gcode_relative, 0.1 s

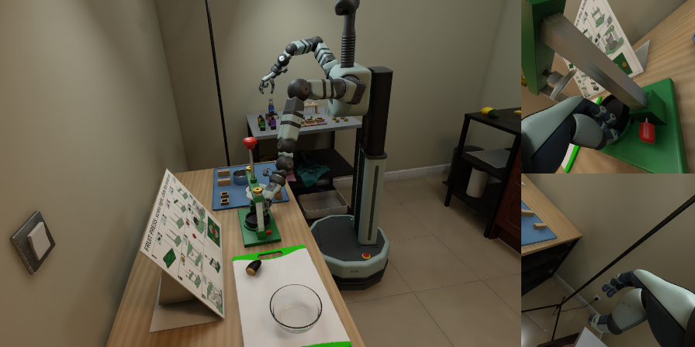R 466 -235 1153, 6 10 -99, 98 16 7, 40, tips 12 13 104, 20 66 105, 6 66 105, -8 34 55. L 467 629 881, 15 19 -97, -51 -83 -24, 0, tips 11 -32 104, 21 -44 105, 1 -44 105, -9 -36 47. Base. Camera 382 1584 1529, 8 -89 -45, -100 -5 -7

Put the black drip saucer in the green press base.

T1 G91 G1 X0.0 Y0.0 Z0.0 A0.0 B0.0 C0.0 S39.7
T2 G91 G1 X-0.2 Y-0.5 Z0.1 A-0.9 B0.7 C-0.1 S0.0
T2 M100 (thumb) 0.8 -2.6 -1.9
T2 M100 (index) -0.5 1.7 -1.4
